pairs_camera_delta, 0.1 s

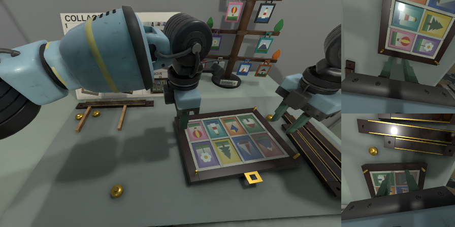R 313 27 382, 1 70 71, 34 67 -66, 37. L 32 18 387, 2 71 71, 15 70 -70, 29. Base. Camera 374, 0 -71 -70

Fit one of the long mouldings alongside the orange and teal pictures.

R: position x=+31 y=-20 z=+15 rotation rx=-0.5 ry=-13.2 rz=-13.6 grip=+7 | L: position x=-52 y=-22 z=+17 rotation rx=+0.0 ry=+2.8 rz=-1.4 grip=+14 | base forward=+0 left=+0 turn_left=+0.0
